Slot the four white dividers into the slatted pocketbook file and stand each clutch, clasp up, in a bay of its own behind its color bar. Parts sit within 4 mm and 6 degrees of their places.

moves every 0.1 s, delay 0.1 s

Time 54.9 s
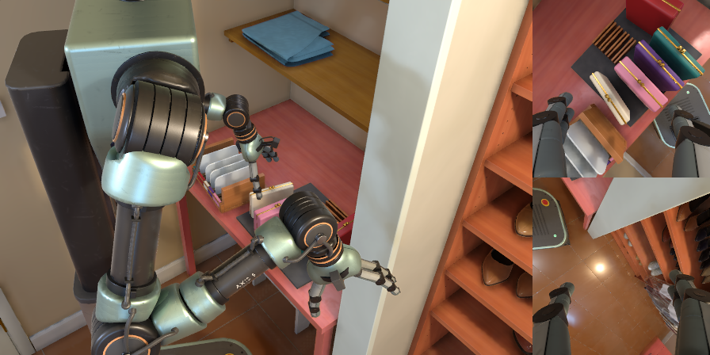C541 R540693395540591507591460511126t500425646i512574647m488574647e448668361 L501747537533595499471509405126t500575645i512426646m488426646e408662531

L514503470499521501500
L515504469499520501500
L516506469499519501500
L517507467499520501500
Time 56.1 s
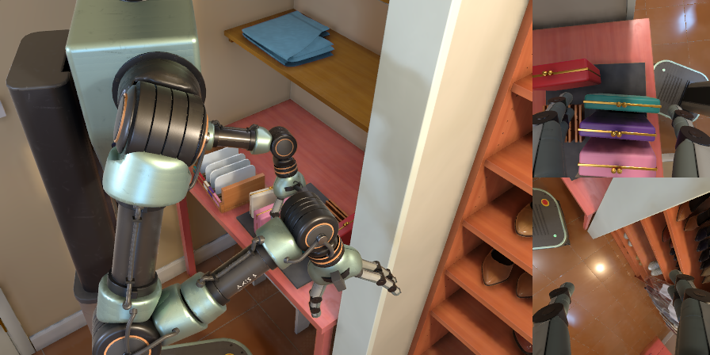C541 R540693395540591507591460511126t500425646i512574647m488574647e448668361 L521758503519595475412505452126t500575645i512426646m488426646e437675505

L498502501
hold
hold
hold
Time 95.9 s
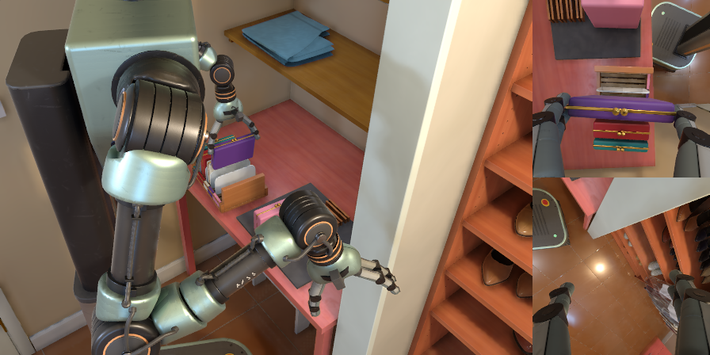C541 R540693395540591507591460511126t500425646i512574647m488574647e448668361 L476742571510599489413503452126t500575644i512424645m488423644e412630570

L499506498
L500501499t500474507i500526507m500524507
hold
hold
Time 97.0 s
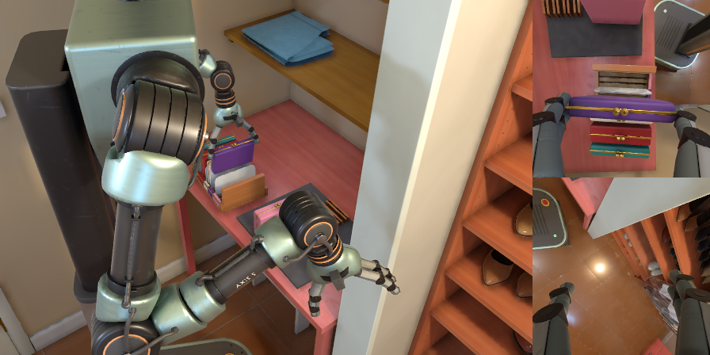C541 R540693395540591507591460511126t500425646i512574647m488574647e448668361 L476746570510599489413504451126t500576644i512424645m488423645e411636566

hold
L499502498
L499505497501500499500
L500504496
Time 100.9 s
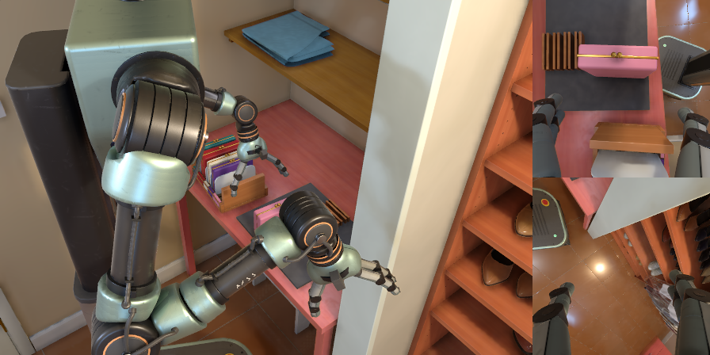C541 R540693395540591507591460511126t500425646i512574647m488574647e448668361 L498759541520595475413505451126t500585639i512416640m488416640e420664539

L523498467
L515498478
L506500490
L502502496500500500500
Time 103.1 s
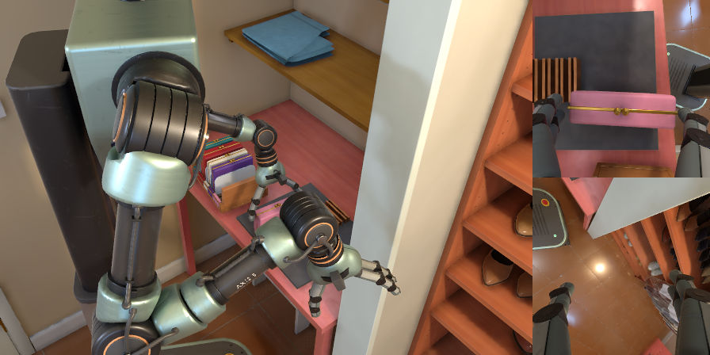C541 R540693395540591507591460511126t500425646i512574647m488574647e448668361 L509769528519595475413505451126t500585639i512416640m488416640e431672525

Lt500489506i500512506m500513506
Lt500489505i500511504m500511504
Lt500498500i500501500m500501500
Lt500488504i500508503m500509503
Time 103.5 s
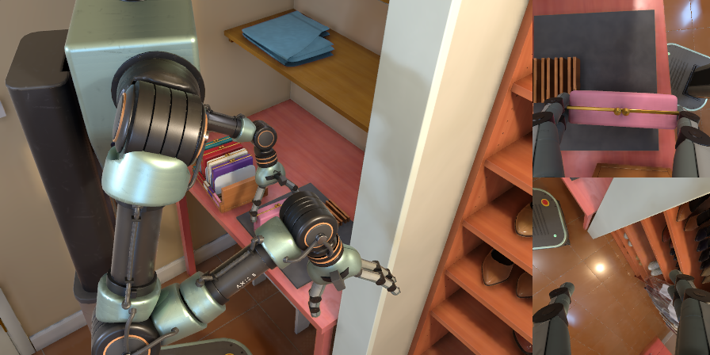C541 R540693395540591507591460511126t500425646i512574647m488574647e448668361 L509769528519595475413505451126t500579643i512424645m488424645e432672525

Lt500477507i500517505m500518506
Lt500474507i500520506m500521506
Lt500470508i500527507m500528508
Lt500470508m500528507
L499499500t500472507i500525506m500526506
L497494503t500473507i500523506m500524506
L493486507t500474507m500523506
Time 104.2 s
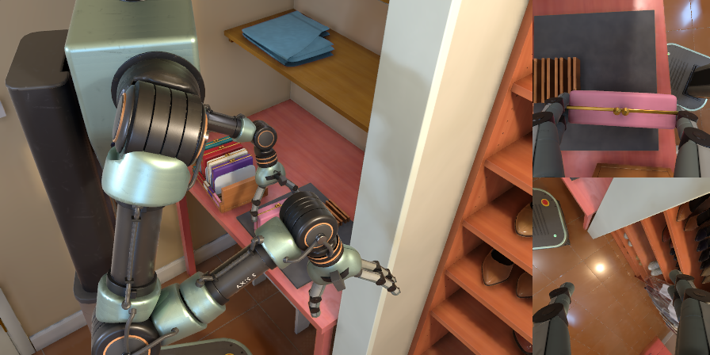C541 R540693395540591507591460511126t500425646i512574647m488574647e448668361 L509769528519595475413505451126t500577644i512425645m488425645e432672525

L485474515t500475507i500522506m500522506
L477464524499500499500t500476507i500521505
L473460530498500499500m500521506
L471460533497500499500i500520505
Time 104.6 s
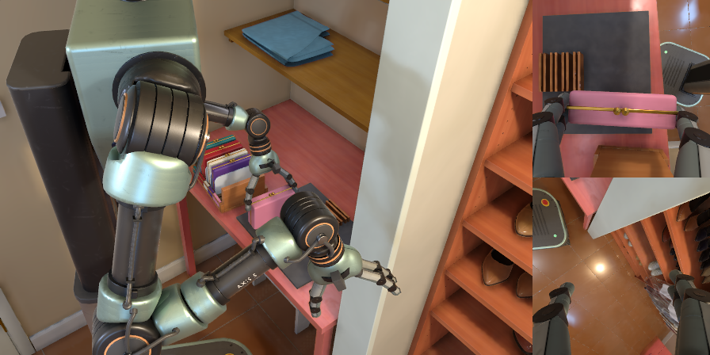C541 R540693395540591507591460511126t500425646i512574647m488574647e448668361 L503760533520595475413505451126t500577644i512425645m488425645e423668532

L470466538496500498500t500477507
L470475542495500498500m500520506
L470481545496500499500
L470484545t500478507i500519506
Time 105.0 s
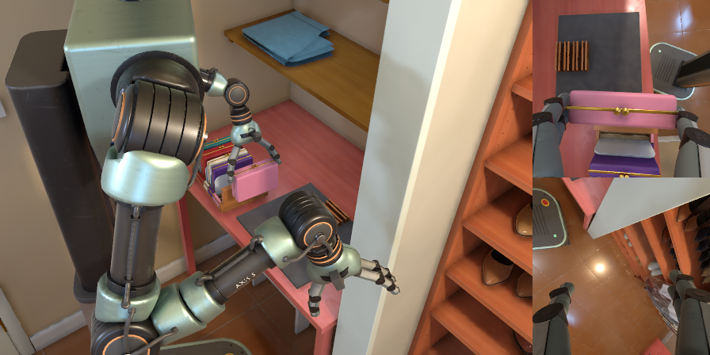C541 R539693395540591507591459511126t500425646i512574647m488574647e448668361 L490746548522593471413505450126t500577643i512425645m488425645e411649555

L475488536
L481492527m500519506
L490502514i500519505
L496511505
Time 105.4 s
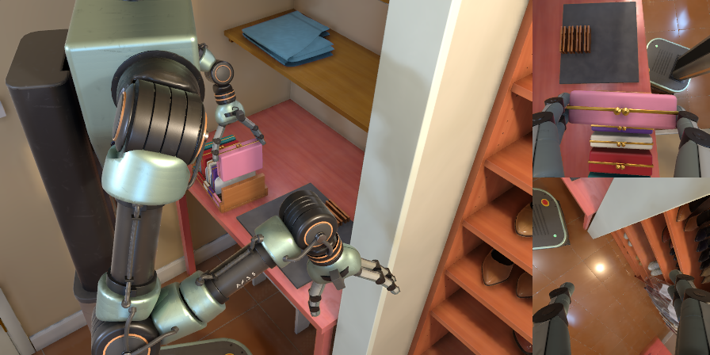C541 R540693395540591507591460511126t500425646i512574647m488574647e448668361 L480741564522592469413504450126t500578643i512425645m488425645e412631570

L499511498t500476507i500520505m500521506
L499506498500500500500
L500502499
hold
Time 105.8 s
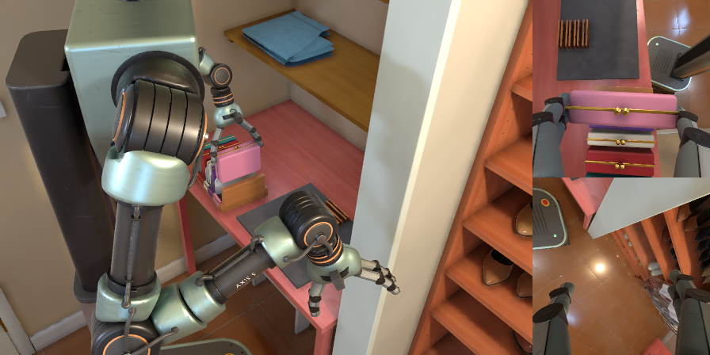C541 R540693395540591507591460511126t500425646i512574647m488574647e448668361 L479745565522592469413504450126t500577643i512425645m488425645e411636566

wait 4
L500498499
hold
hold
hold
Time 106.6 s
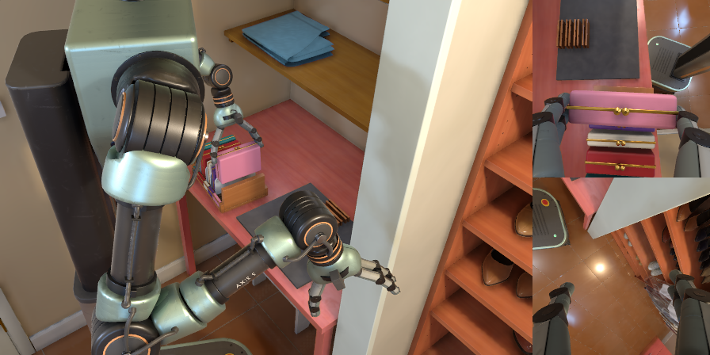C541 R540693395540591507591460511126t500425646i512574647m488574647e448668361 L479746565522592469413504450126t500577643i512425645m488425645e411637566

L499502499500500499500
L498505499
L498505500
L498502502
L498502501501500500500
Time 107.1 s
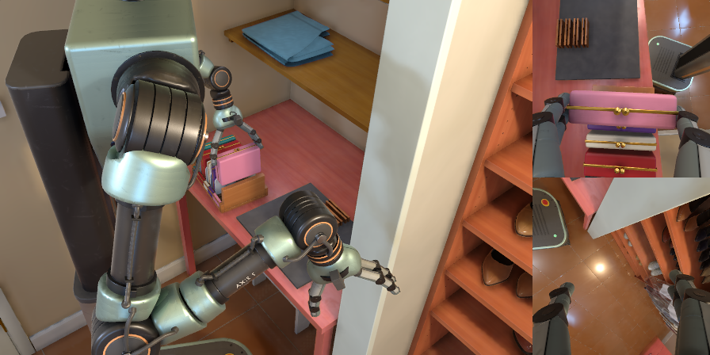C541 R540693395540591507591460511126t500425646i512574647m488574647e448668361 L479748565523592469413505450126t500577643i512425645m488425645e411638565

L500504499502500500500
L501509496503500501500
L502513495504500502500
L502520495504500502500t500477507i500519505
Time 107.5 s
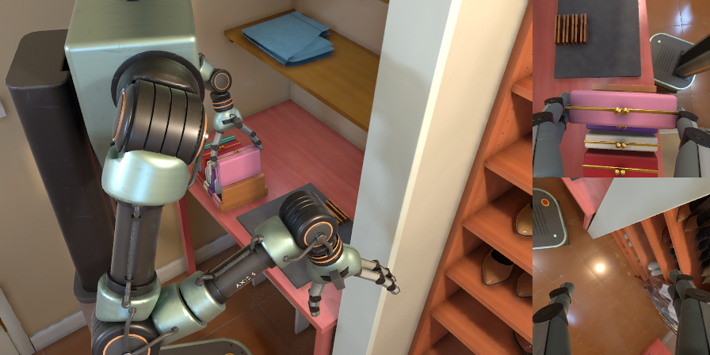C541 R540693395540591507591460511126t500425646i512574647m488574647e448668361 L479750565522593471413505451126t500577643i512425645m488425645e411641562

L502525497503499502500
L500525498502500501500
L500521499
L499514499
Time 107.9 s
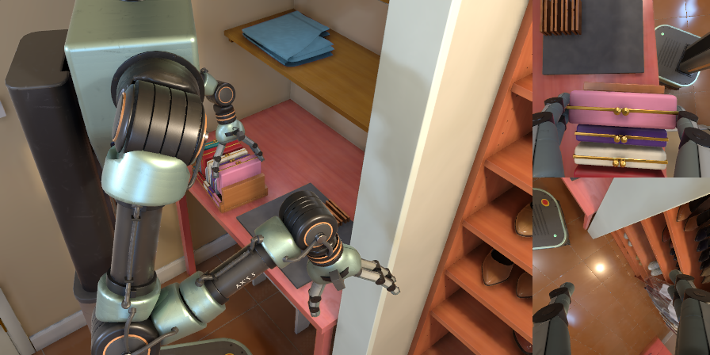C541 R540693395540591507591460511126t500425646i512574647m488574647e448668361 L479760564520595475413505450126t500577643i512425645m488425645e414651554

L499507499
hold
hold
hold
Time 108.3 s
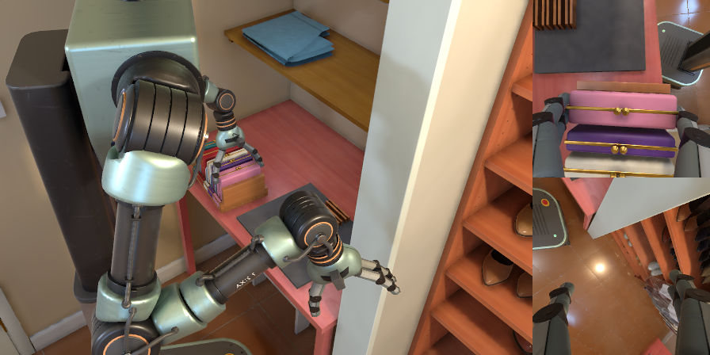C541 R540693395540591507591460511126t500425646i512574647m488574647e448668361 L479764564520595475413505451126t500577643i512425645m488425645e416655552

L500499499t500489504i500510503m500510503
L500500499t500501500i500500501m500500501
Lt500501500i500499500m500499500
Lt500502500i500498500m500498500
Lt500502499i500497499m500498499
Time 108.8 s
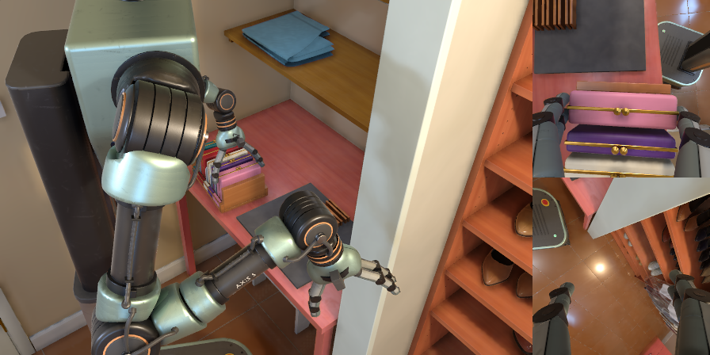C541 R540693395540591507591460511126t500425646i512574647m488574647e448668361 L479765564520595475413505451126t500581642i512423645m488422644e416655552

L499499500t500505497i500493497m500494497
L500494500t500507495i500493495m500492495
L500486500t500504497i500495496m500495496
L499475500t500501499i500498498m500498498
L496467498
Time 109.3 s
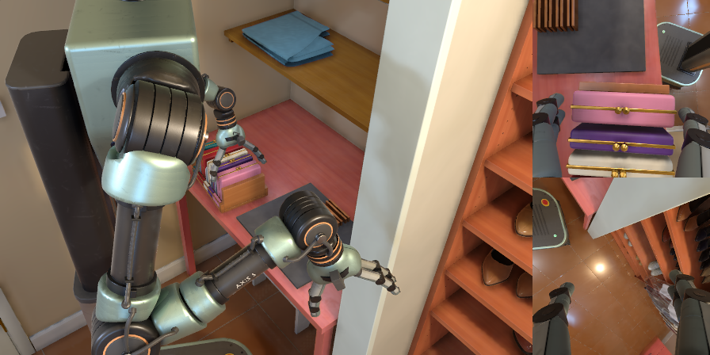C541 R540693395540591507591460511126t500425646i512574647m488574647e448668361 L479762564520595475413505451126t500587638i512416641m488415640e415653553

L487467491t500499501m500501501
L478473485
L473481480
L473487480
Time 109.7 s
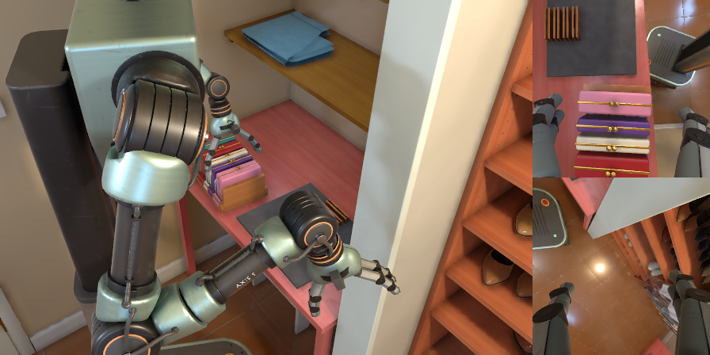C541 R540693395540591507591460511126t500425646i512574647m488574647e448668361 L475750561520595475413505451126t500586639i512416640m488416640e408639562

L478491484
L486494490
L493497495
L497499497
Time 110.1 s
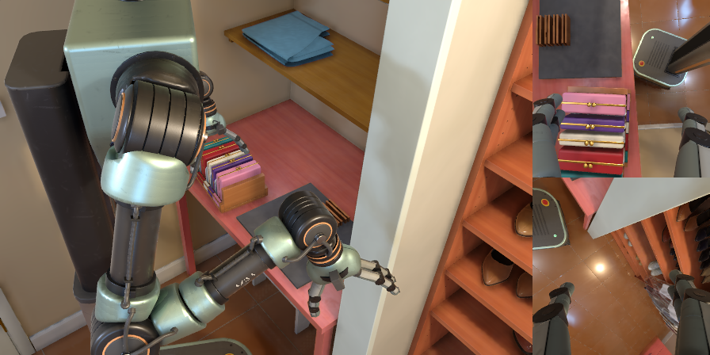C541 R539693395540591507591459511126t500425646i512574647m488574647e448668361 L466746554520595475413506451126t500586639i512416640m488416641e403630565

L498499498
hold
hold
hold
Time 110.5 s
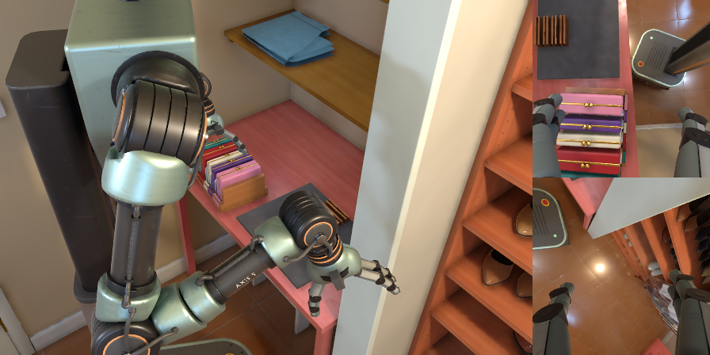C541 R539693395540591507591460511126t500425646i512574647m488574647e448668361 L465746553520595475413505451126t500586639i512416640m488416641e403629565

hold
hold
hold
hold
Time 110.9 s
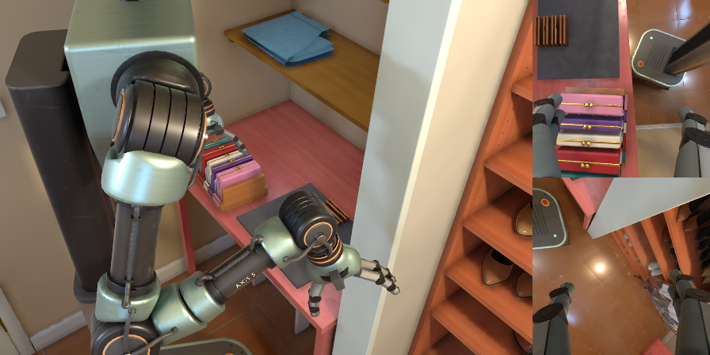C541 R539693395540591507591459511126t500425646i512574647m488574647e448668361 L465746553520595475413505451126t500586639i512416640m488416641e403629565

hold
hold
hold
hold
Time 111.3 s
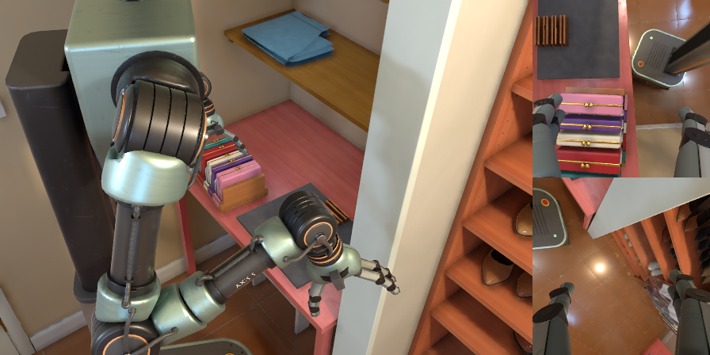C541 R539693395540591507591460511126t500425646i512574647m488574647e448668361 L465746553520595475413505451126t500586639i512416640m488416641e403629565

done
